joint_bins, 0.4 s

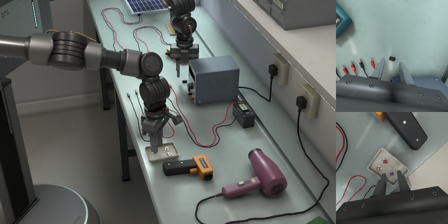R joints 92 -11 -131 40 -62 32 -34, 654 -56 38, 0 0 -100, 3 -100 0, 28. L joints 99 47 -124 86 -59 11 62, 557 409 39, 3 -8 -100, 93 38 0, 38. Torso joints 770. Camera 1246 -1245 1051, -35 76 -55, 91 41 -2

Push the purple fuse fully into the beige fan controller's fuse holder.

125 123 123 120 129 134 129 66 127 127 128 125 129 129 127 88 128
